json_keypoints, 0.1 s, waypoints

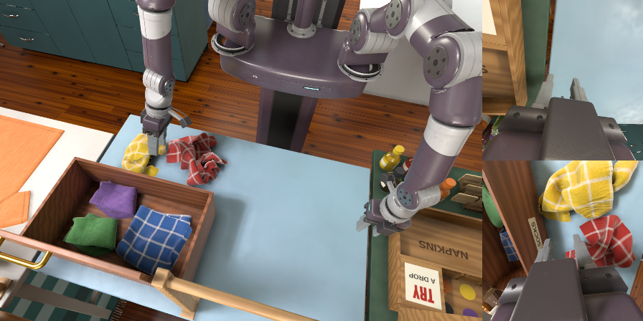R 369 -341 928, 29 -13 -95, -96 -4 -29, 42. L 436 311 878, 1 -10 -100, 0 -100 10, 36. Base. Camera 810 39 1657, -53 -14 -84, -27 96 1
{"right": {"points": [333.9, -325.5, 1041.4, 398.9, -339.4, 936.7, 339.6, -342.1, 918.7]}, "left": {"points": [435.1, 323.1, 997.0, 435.9, 283.7, 880.3, 435.8, 339.1, 874.9]}, "base": [0.0, 0.0, 0.000]}

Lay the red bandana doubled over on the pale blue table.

{"right": {"points": [328.4, -327.4, 1017.1, 384.6, -344.7, 908.0, 324.9, -335.8, 893.5]}, "left": {"points": [435.4, 322.4, 997.2, 436.1, 283.0, 880.5, 436.1, 338.4, 875.0]}, "base": [0.0, 0.1, 0.000]}
